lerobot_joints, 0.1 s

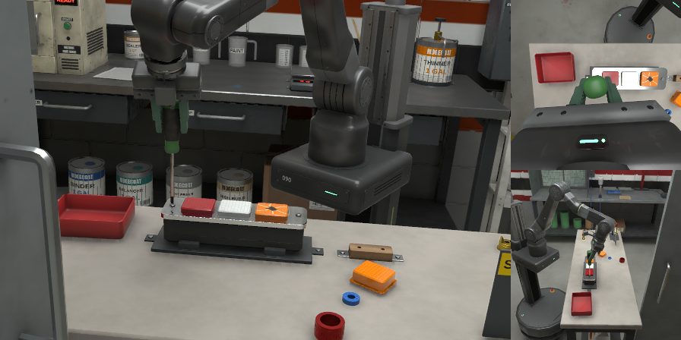R joints -7 44 61 -11 95 149, 596 -42 235, -32 -23 -92, -62 78 2, 33. Torso joints 527. Base. Camera 1318 695 546, -75 -56 -36, -62 79 5
{"j1.pos": -6.9, "j2.pos": 44.0, "j3.pos": 61.0, "j4.pos": -11.0, "j5.pos": 95.1, "j6.pos": 149.2, "grip.pos": 30, "t1.pos": 526.7, "forward.pos": 0.0, "left.pos": 0.0, "turn_left.pos": 0.0}

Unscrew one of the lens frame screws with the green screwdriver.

{"j1.pos": -6.9, "j2.pos": 44.3, "j3.pos": 61.4, "j4.pos": -11.0, "j5.pos": 94.4, "j6.pos": 149.4, "grip.pos": 0, "t1.pos": 526.8, "forward.pos": 0.0, "left.pos": 0.1, "turn_left.pos": 0.0}
